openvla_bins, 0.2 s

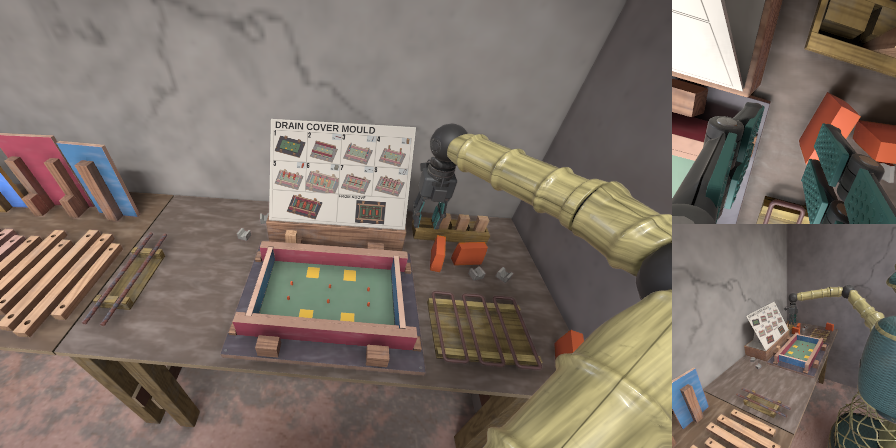R 256 -17 885, -4 75 66, 100 8 -4, 43. Base. Camera 1492, 3 -74 -67

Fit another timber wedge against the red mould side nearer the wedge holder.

157 113 147 128 128 128 97 128 128 128
